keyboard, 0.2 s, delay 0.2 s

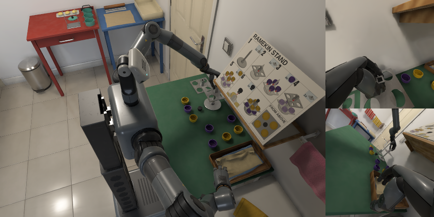R 260 1052 411, 15 96 23, 10 -25 96, 58, tips 17 10 124, 27 84 125, 6 84 124, -16 84 121. L 334 971 993, 15 86 -48, -96 1 -29, 17, tips 17 -33 123, 25 -65 124, 6 -66 124, -14 -62 121. Base. Camera 1148, -1 77 64, 100 1 0

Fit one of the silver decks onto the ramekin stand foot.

R> r1 w1 L> a1 f4 x15
